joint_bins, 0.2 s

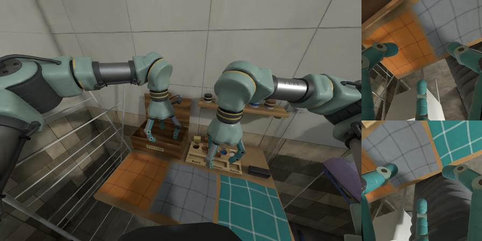R joints 111 38 -84 123 -106 118 35, 373 -143 265, 0 0 -100, -98 -22 0, 70, tips 0 -47 147, 36 21 146, -36 21 146. L joints 116 17 -100 89 -99 107 -75, 492 42 273, 0 0 -100, -34 -94 0, 78, tips 0 50 147, 40 -23 147, -39 -23 147. Torso joints 346. Base. Head -3 33. Camera 116 -6 581, 83 -5 -55, -6 -100 0

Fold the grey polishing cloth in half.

123 128 123 132 125 121 109 149 128 129 128 127 128 128 129 128 128 122 125 127 127 126 123 132 148 128 134 129 136 123 129 119 123 129 128 128 128 128 128 128
